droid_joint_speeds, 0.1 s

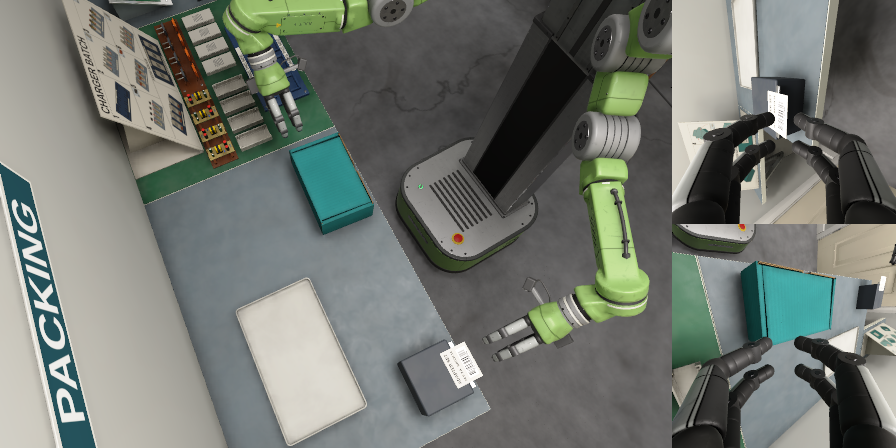R joints 15 29 26 46 90 -136 -39, 615 -187 971, 2 62 -79, 10 78 61, 24, tips 18 -20 147, 18 19 146, -18 20 146, -18 -20 147. L joints 54 -28 64 59 70 -83 -42, 487 466 936, 78 -8 -62, -61 6 -79, 21, tips 18 18 146, 18 -18 146, -18 -18 147, -18 18 147. Torso joints 776. Base. Camera 804 392 1886, -17 -32 -93, -87 50 -2

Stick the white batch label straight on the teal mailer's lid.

[0.00, 0.00, 0.01, 0.00, 0.00, 0.00, 0.01, 0.81, 0.000, 0.000, 0.000, 0.000, 0.000, 0.000, 0.000, 0.000, 0.000, 0.000, 0.000, 0.000, 0.11, 0.13, -0.38, -0.05, 0.41, 0.37, -0.60, 0.84, 0.000, 0.000, 0.000, 0.000, 0.000, 0.000, 0.000, 0.014, -0.005, 0.000, -0.023, -0.003, -0.002, 0.000, 0.000, 0.00]
